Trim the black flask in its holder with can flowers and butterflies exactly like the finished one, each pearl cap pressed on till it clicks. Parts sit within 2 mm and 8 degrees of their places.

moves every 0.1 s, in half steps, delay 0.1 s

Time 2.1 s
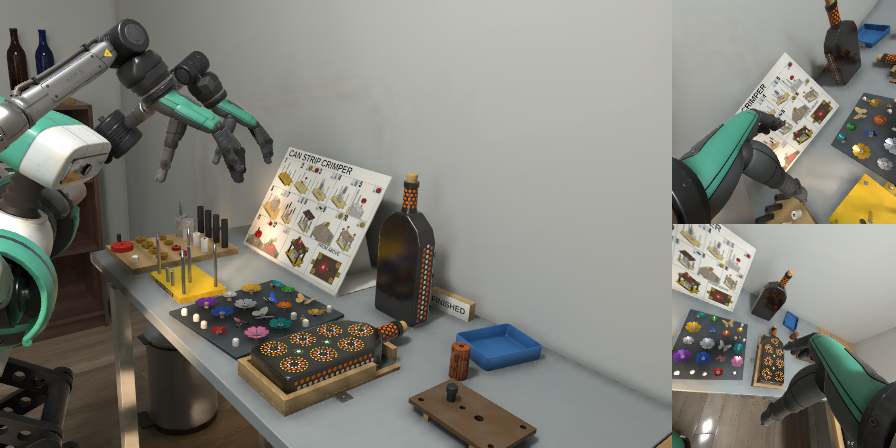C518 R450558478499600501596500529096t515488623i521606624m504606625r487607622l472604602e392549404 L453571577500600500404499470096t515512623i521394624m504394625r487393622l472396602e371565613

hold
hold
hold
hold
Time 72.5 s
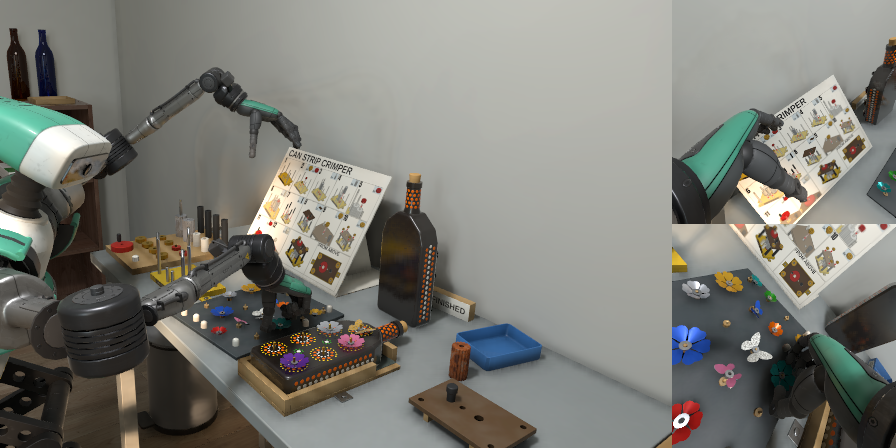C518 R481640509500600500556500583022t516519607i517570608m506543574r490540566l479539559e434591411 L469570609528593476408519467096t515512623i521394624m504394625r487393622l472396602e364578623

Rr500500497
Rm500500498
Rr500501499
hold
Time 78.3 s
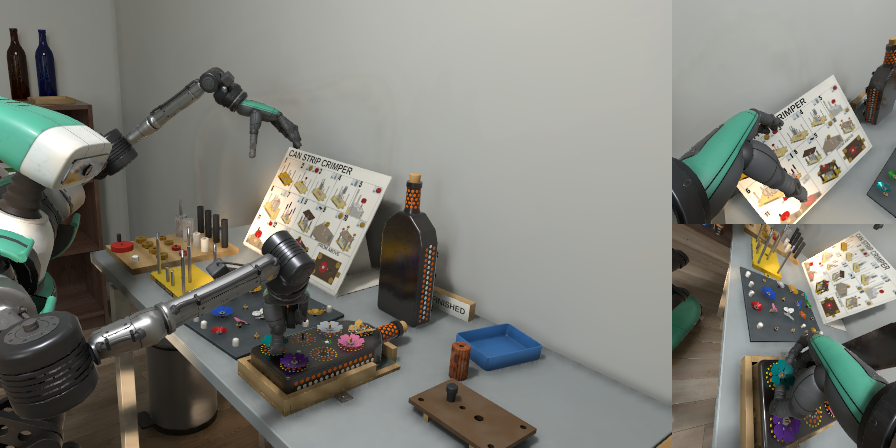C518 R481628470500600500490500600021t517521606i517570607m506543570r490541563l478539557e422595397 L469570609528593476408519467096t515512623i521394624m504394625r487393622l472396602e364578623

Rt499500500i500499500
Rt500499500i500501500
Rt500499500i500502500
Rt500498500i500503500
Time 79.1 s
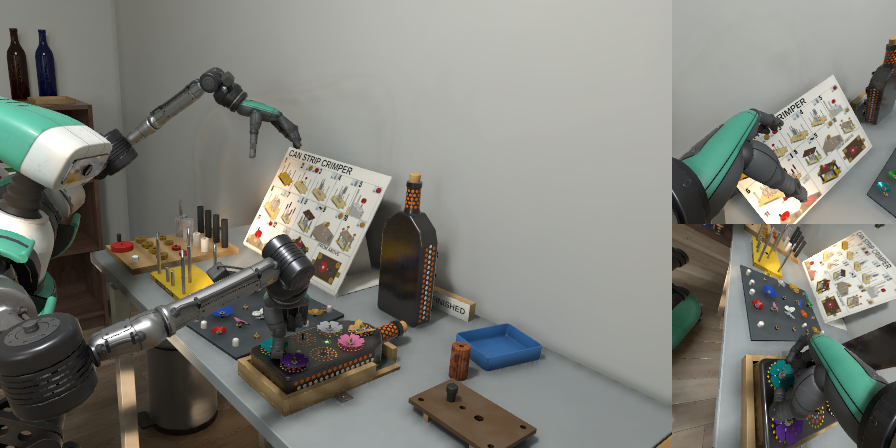C518 R481629470500600500490500600028t516517607i516576607m506543571r490541564l478539558e422596397 L469570609528593476408519467096t515512623i521394624m504394625r487393622l472396602e364578623

hold
Rm500500501r500499501
hold
hold
R499492498
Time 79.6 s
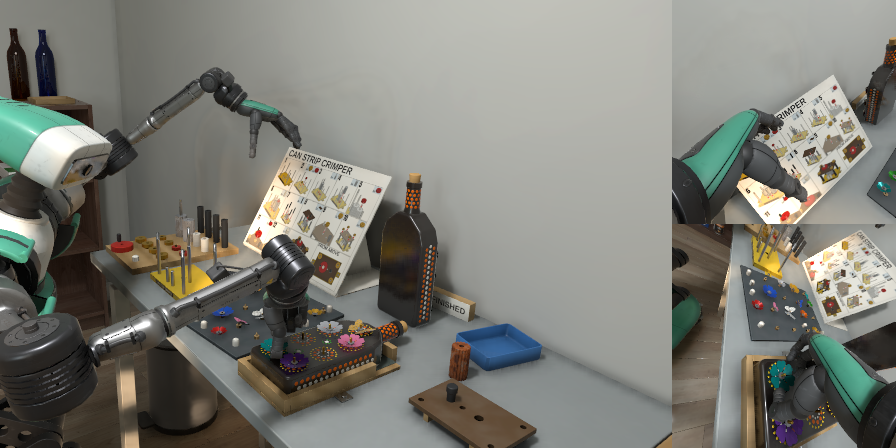C518 R481629470500600500490500600029t516516607i516577607m506543574r490540566l478539559e422596397 L469570609528593476408519467096t515512623i521394624m504394625r487393622l472396602e364578623

R498484501500498500500t500502500i500498501
R497476511500494500500t500504500i500496500m500500499r500500499l501500500
R494474528500492500500t500502500i500499500m500501500r500501500
R488480554500488500500
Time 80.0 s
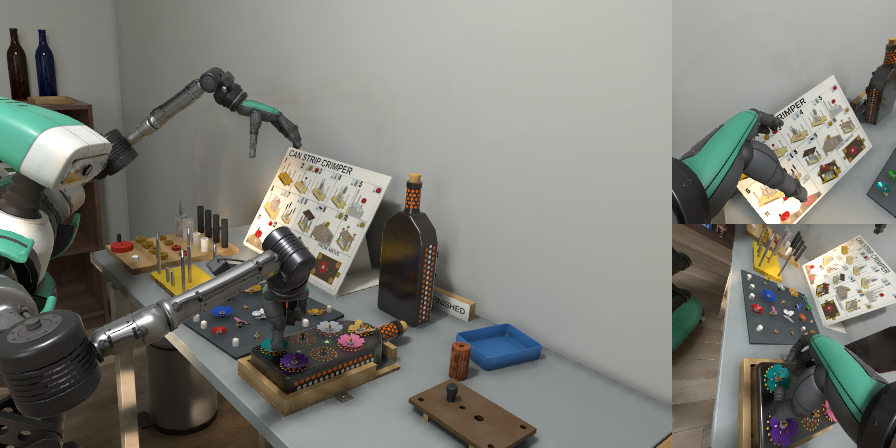C518 R481626470500600500489500599026t516518607i516575608m506543574r490540566l478539559e422595398 L469570609528593476408519467096t515512623i521394624m504394625r487393622l472396602e364578623

R483488579500484500500t500499500m500500501r500500501
R480496594500484500500e537484544
R478502600502486499500
R476506601502486499500
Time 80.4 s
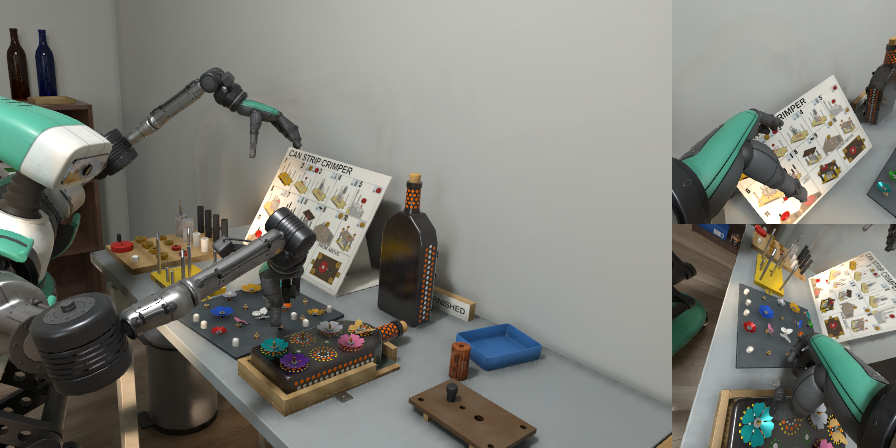C518 R477624488500600499477501597026t516518607i516576607m506544575r490540566l479539559e429593405 L469570609528593476408519467096t515512623i521394624m504394625r487393622l472396602e364578623

R476514601500486500500
R478522600500486500500e538498564
R480528594502486499500e533498562
R482536577502484499500e526506554
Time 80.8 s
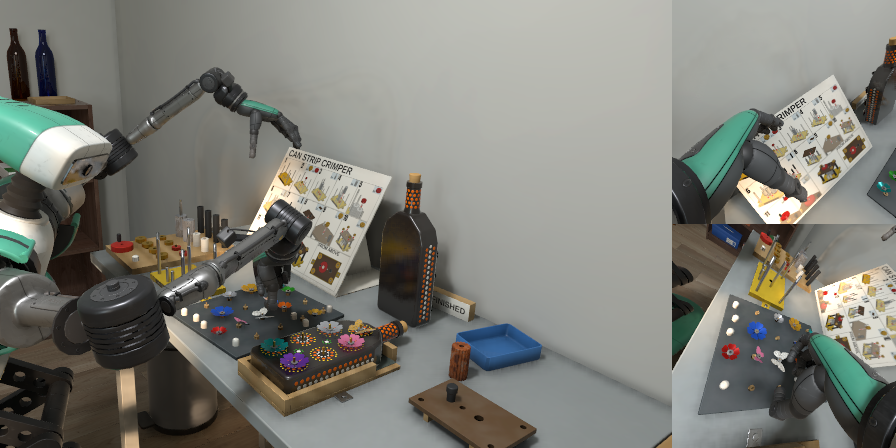C518 R473628509500600499467501594026t516518607i516576607m506543575r490540566l479539559e438592418 L469570609527593476408519467096t515512623i521394624m504394625r487393622l472396602e364578623

R487542557502486499500e521514543
R492540531e510512524
R498528513e504510507
R498514501
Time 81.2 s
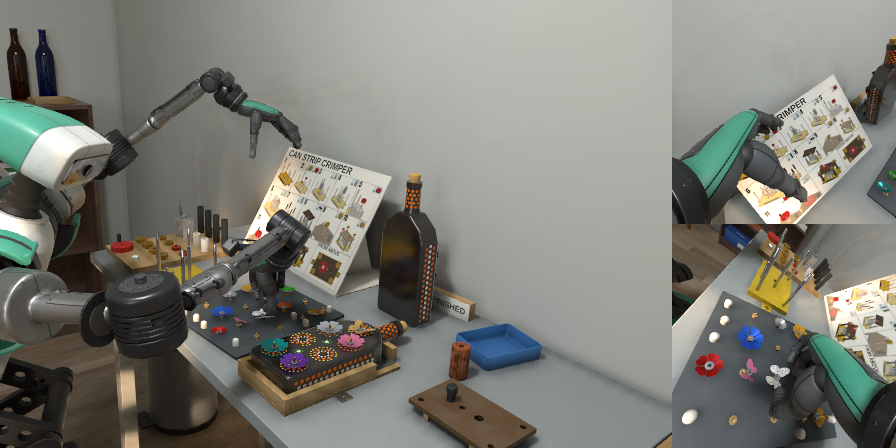C518 R470636520500600500460500592026t516518607i516576607m506543575r490540566l479539559e442594427 L469570609528593476408519467096t515512623i521394624m504394625r487393622l472396602e364578623

hold
hold
R500498500500498500500
hold
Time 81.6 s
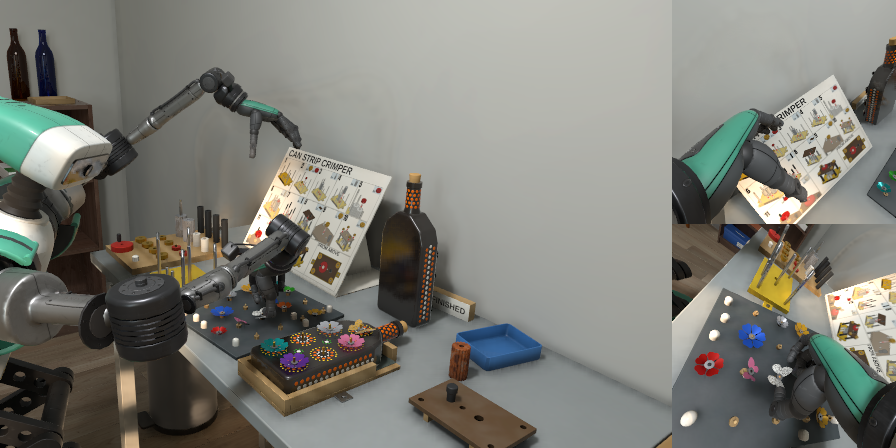C518 R470637520500600500460500592026t516518607i516576607m506543575r490540566l479539559e442594427 L469570609528593476408519467096t515512623i521394624m504394625r487393622l472396602e364578623

hold
R500506500
R501510502
R500512500
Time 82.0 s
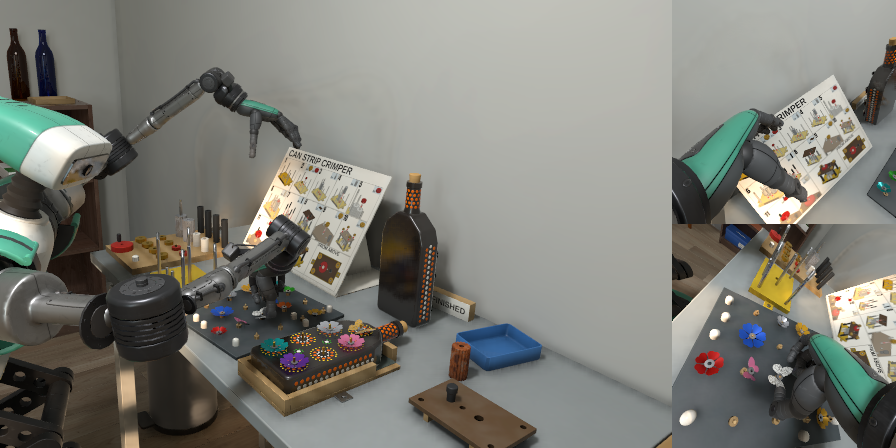C518 R470638520500600500459500591026t516518607i516576607m506543575r490540566l479539559e442595427 L469570609528593476408519467096t515512623i521394624m504394625r487393622l472396602e364578623

R500510500
R500508500
R500506500
hold
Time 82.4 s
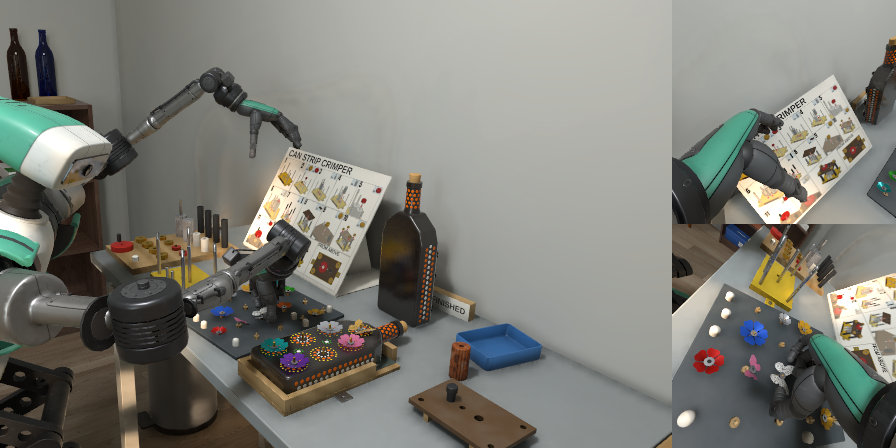C518 R470640520500600500459500591026t516518607i516576607m506543575r490540566l479539559e442596427 L469570609528593476408519467096t515512623i521394624m504394625r487393622l472396602e364578623

hold
Rt500503500i500497500
Rt501505500i501495500
hold
Rt500498499i501495500
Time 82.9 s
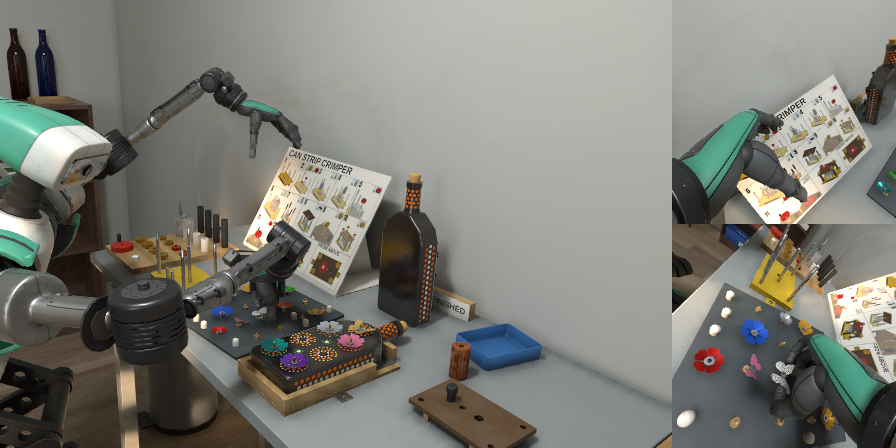C518 R471640520500600500459500591023t516520607i517573607m506543575r490540566l479539559e442596427 L469570609528593476408519467096t515512623i521394624m504394625r487393622l472396602e364578623

Rt500499500i500499500m500500499r500500499
Rm500500498r500500498l500500499
Rt500501500i500500499m500500497r500500497l500500498
Rt500502500i500498500m500500497
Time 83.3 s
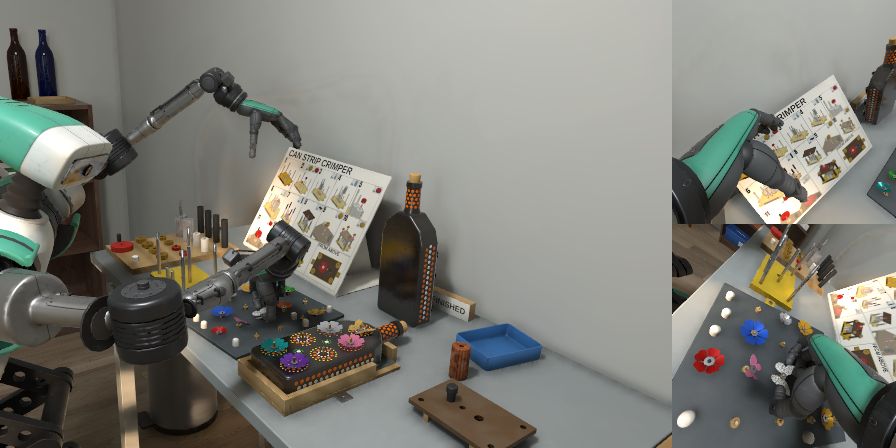C518 R470640520500600500459500591022t517520607i517571607m506544574r490540566l479539559e442596427 L469570609528593476408519467096t515512623i521394624m504394625r487393622l472396602e364578623

Rr500501498
hold
Rt500501499l500501499
R500500500
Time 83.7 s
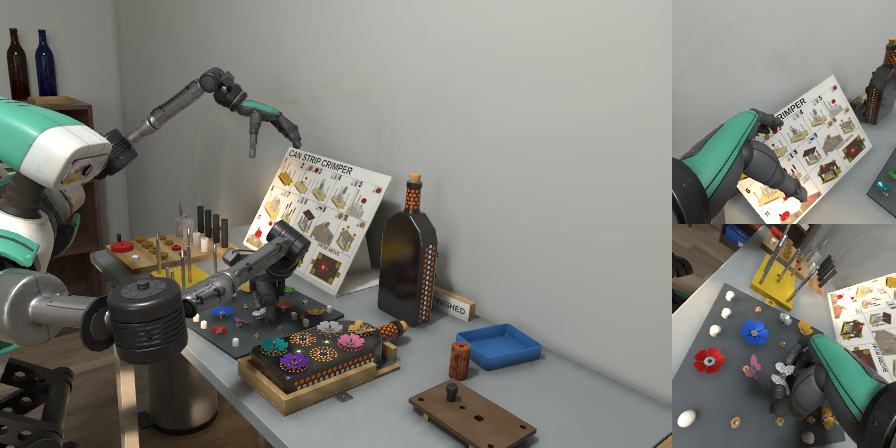C518 R470640520500600500459500591021t517521607i517570608m506544571r490541563l479539557e442596427 L469570609528593476408519467096t515512623i521394624m504394625r487393622l472396602e364578623

R500494500
R500484500
R500470500
R502458495500498500500
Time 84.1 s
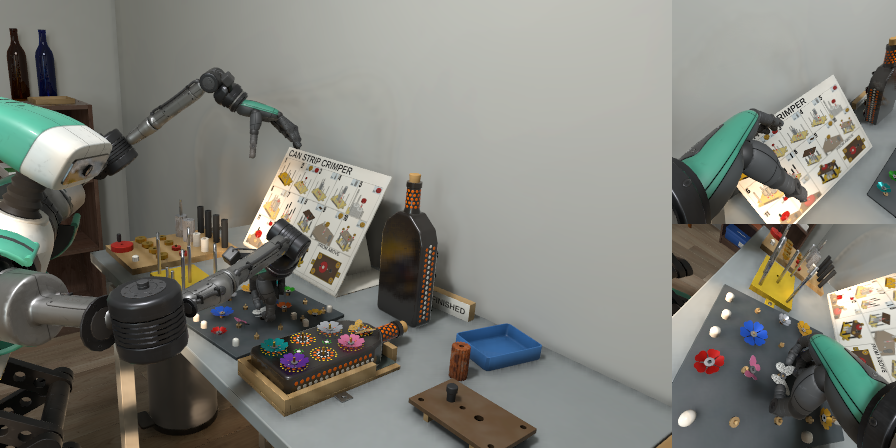C518 R470639520500600500459500591021t517521606i517570608m506544571r490541563l478540556e442595427 L469570609528593476408519467096t515512623i521394624m504394625r487393622l472396602e364578623

R512448476500494500500e495480496
R523442454500490500500e492476489
R534450432500490500500
R540462420500490500500
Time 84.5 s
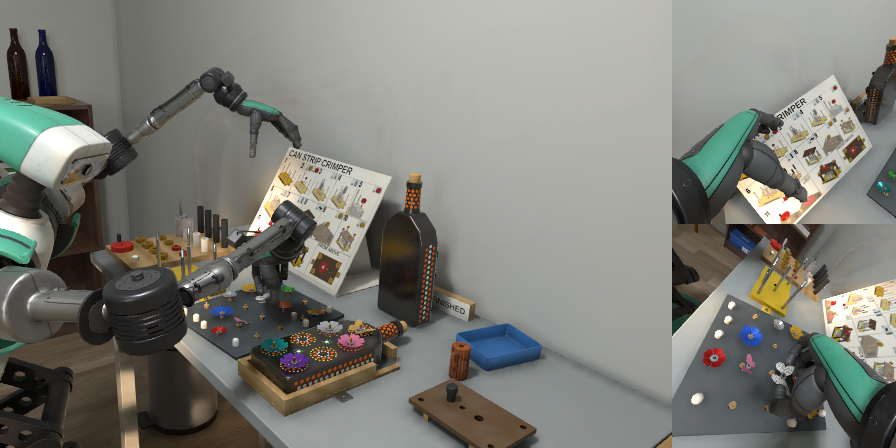C518 R473628515500600500456500590021t517521606i517570608m506544571r490541563l478540556e441592426 L469570609528593476408519467096t515512623i521394624m504394625r487393622l472396602e364578623

R545476413499490503500
R546484411498490501500
R547492410498490501500e493498488
R547496412500488500500e497492495
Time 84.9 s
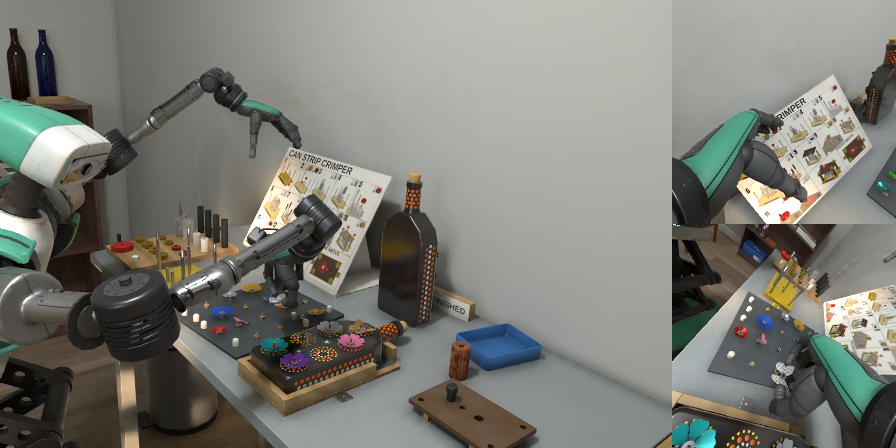C518 R482623497500600500450500586021t517521606i517570608m506544571r490541563l478540556e440592422 L469570609528593476408519467096t515512623i521394624m504394625r487393622l472396602e364578623

R540502422500488500500
R532508436497490499500
R520512460497492499500
R509516482
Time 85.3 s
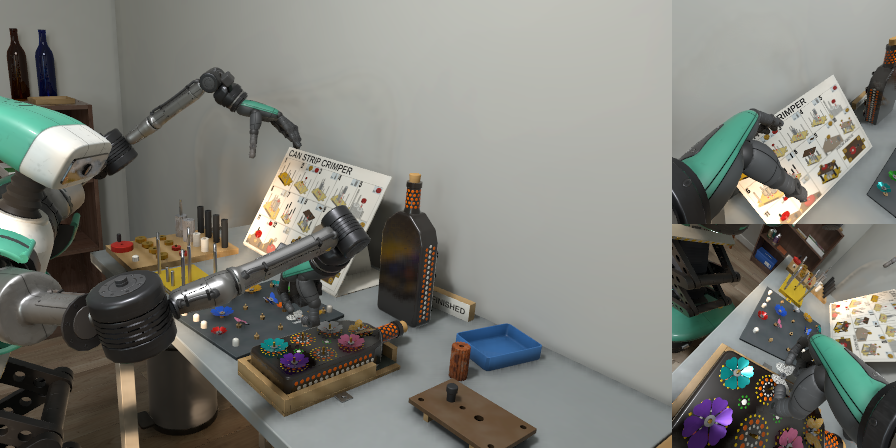C518 R491623481500600501443499582021t517521606i517570608m506544571r490541563l478540556e439592421 L469570609528593476408519467096t515512623i521394624m504394625r487393622l472396602e364578623

R502512495
hold
R500500500
hold
hold
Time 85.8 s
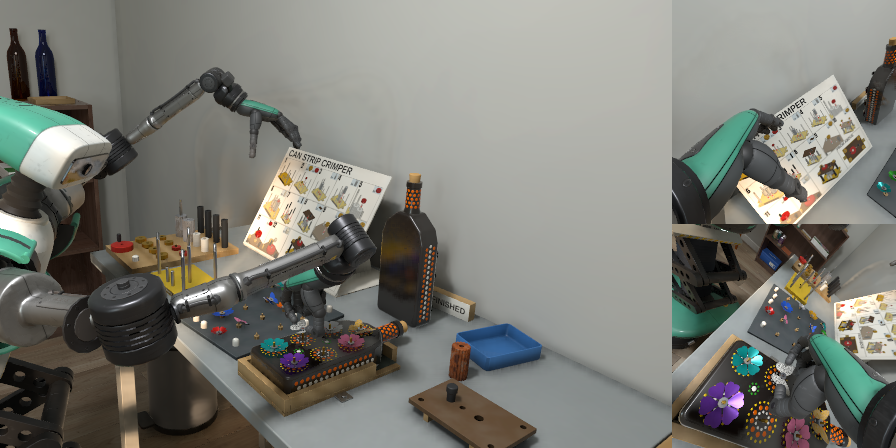C518 R492625478500600500441500581021t517521606i517570608m506544571r490541563l478540556e439593421 L469570609528593476408519467096t515512623i521394624m504394625r487393622l472396602e364578623

R500502500500496500500
R501504502500494500500
R501504502
R500504500500498500500
R499504498
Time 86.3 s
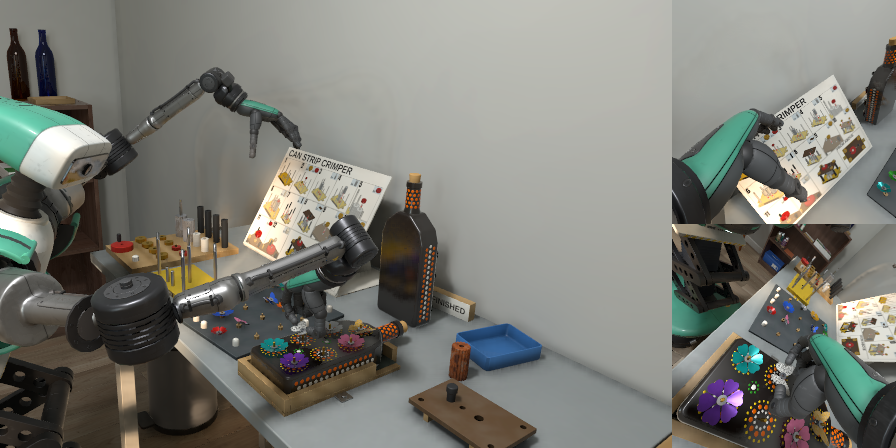C518 R493626479500600500439500579021t517521606i517570608m506544571r490541563l478540556e440593422 L469570609528593476408519467096t515512623i521394624m504394625r487393622l472396602e364578623

R499504498
hold
R500504500
hold
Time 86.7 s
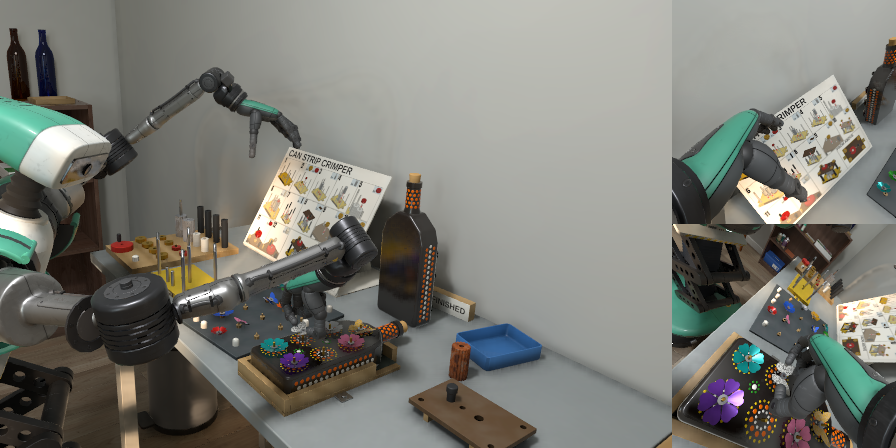C518 R492626478500600500439500579020t517521606i517570608m506544571r490541563l478540556e440593422 L469570609528593476408519467096t515512623i521394624m504394625r487393622l472396602e364578623

hold
R499500498
R499498498
R499496498
